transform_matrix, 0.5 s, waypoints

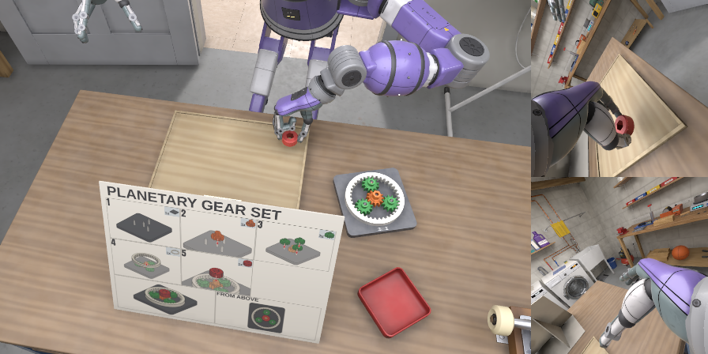R 464 -307 275, 74 41 -53, 48 -88 0, 96, tips 15 -12 123, 21 106 124, 4 106 125, -13 107 122. L 478 102 64, 35 4 -94, -11 99 0, 20, tips 15 -21 124, 16 -68 125, 6 -44 68, -10 -40 60. Base. Camera 1100 215 905, -50 -14 -85, -27 96 0
right matrix: 0.466 0.479 0.744 0.464 0.254 -0.878 0.405 -0.307 0.847 0.000 -0.531 0.275; gripper: 0.096; thumb: 0.015 -0.012 0.123; index: 0.021 0.106 0.124; middle: 0.004 0.106 0.125; ring: -0.013 0.107 0.122
left matrix: -0.930 -0.107 0.352 0.478 -0.100 0.994 0.036 0.102 -0.354 -0.002 -0.935 0.064; gripper: 0.020; thumb: 0.015 -0.021 0.124; index: 0.016 -0.068 0.125; middle: 0.006 -0.044 0.068; ring: -0.010 -0.040 0.060
base: 0.000 0.000 0.000

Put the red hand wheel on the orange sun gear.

right matrix: 0.467 0.479 0.744 0.464 0.254 -0.878 0.406 -0.306 0.847 0.000 -0.531 0.275
left matrix: -0.901 -0.268 0.342 0.524 -0.249 0.963 0.100 0.215 -0.356 0.005 -0.934 0.090; gripper: 0.005; thumb: 0.016 -0.035 0.121; index: 0.018 -0.053 0.121; middle: 0.006 -0.044 0.063; ring: -0.010 -0.042 0.056
